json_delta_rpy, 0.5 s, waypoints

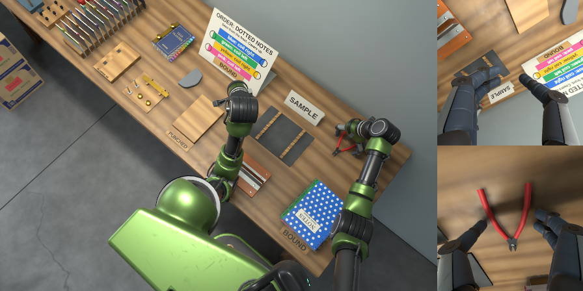R 717 29 17, 0 -2 -100, -13 -99 2, 80, tips 0 -49 146, 12 49 147, -12 48 147. L 489 391 228, 26 9 -96, 55 80 23, 29, tips 0 24 145, 12 -23 146, -12 -23 147. Base. Camera 22 69 1336, 26 23 -94, 66 -75 -1

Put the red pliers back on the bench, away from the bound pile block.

{"right": {"position": {"x": -3.4, "y": 0.5, "z": 45.3}, "rotation": {"roll": 0.1, "pitch": -0.3, "yaw": 0.0}, "grip": 0.63, "thumb": {"thumb_x": 0.0, "thumb_y": 0.2, "thumb_z": 0.2}, "index": {"index_x": 0.0, "index_y": 0.0, "index_z": 0.2}, "middle": {"middle_x": 0.0, "middle_y": 1.2, "middle_z": -0.3}}, "left": {"position": {"x": 0.2, "y": -0.9, "z": -0.3}, "thumb": {"thumb_x": 0.0, "thumb_y": 0.3, "thumb_z": 0.1}, "index": {"index_x": 0.0, "index_y": -0.2, "index_z": 0.1}, "middle": {"middle_x": 0.0, "middle_y": -0.4, "middle_z": 0.0}}, "base": {"forward": 0.1, "left": -0.3, "turn_left": 0.0}}
